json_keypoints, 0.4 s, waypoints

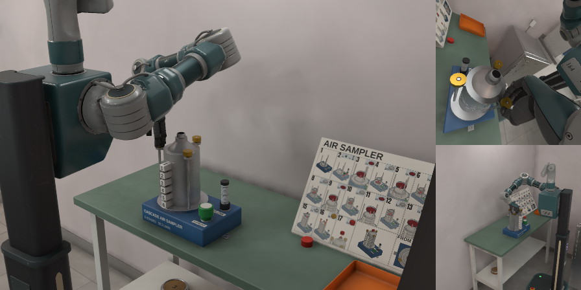R 390 28 257, 1 0 -100, -69 -72 -1, 19, tips 17 31 124, 24 65 125, 6 65 124, -10 42 56, -22 42 51. Base. Camera -692 -896 772, 78 51 -35, 55 -84 -1
{"arm": {"points": [389.4, 27.4, 377.0, 403.7, 41.6, 257.1, 376.9, 13.8, 256.8], "thumb": [16.8, 31.5, 123.6], "index": [23.6, 65.1, 124.7], "middle": [6.4, 65.0, 124.2], "ring": [-9.7, 41.8, 56.1], "little": [-21.9, 41.9, 50.8]}, "base": [0.0, 0.0, 0.000]}

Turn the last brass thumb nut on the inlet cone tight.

{"arm": {"points": [388.6, 25.6, 376.7, 400.7, 28.6, 256.7, 377.4, 25.0, 256.6], "thumb": [17.3, 63.2, 108.5], "index": [21.4, 50.2, 119.6], "middle": [5.4, 50.0, 118.2], "ring": [-10.6, 43.2, 55.4], "little": [-21.6, 41.9, 50.7]}, "base": [0.0, 0.1, 0.000]}
